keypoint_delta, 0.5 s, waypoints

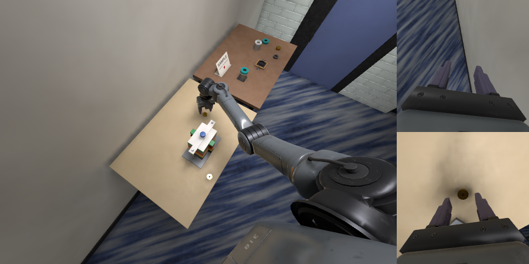R 41 811 521, 0 100 0, 96 0 29, 54. L -674 602 -452, -51 76 -41, -62 0 78, 54. Base. Head -41 65. Camera 870, 0 91 42, 100 0 0

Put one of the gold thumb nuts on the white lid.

R501545499499500501499500501 L500500500500500500500500500
